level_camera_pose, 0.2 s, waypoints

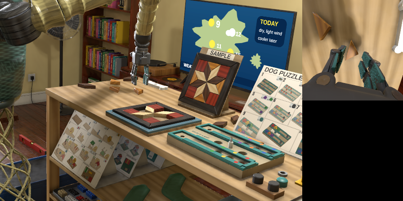R -22 521 2118, 0 100 -1, 94 0 33, 49. Base. Camera 1486, 2 28 96, 100 -7 0
R494630780500600499594500533049 B500500500

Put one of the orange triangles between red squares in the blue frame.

R494632780501600499594500533049
